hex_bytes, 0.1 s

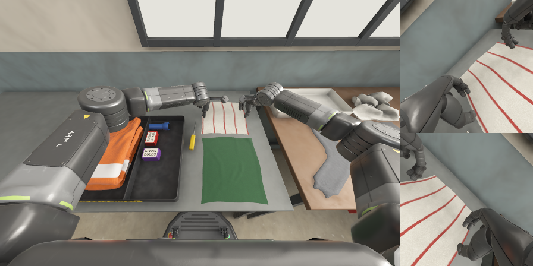R 242 520 536, 0 100 1, -17 -1 99, 40, tips 15 19 124, 24 74 125, 6 75 125, -10 40 67, -21 39 60. L 27 514 527, -1 100 0, -17 0 -99, 40, tips 15 -20 124, 24 -74 125, 6 -74 125, -10 -40 66, -22 -39 60. Base. Head 0 50. Camera 562, 0 80 60, 100 0 0

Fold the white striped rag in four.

7FF80782A8008008009508008008008008008008008008008008008008008008008147D8839800800800957800800800800800800800800800800800800800800800800800800800800
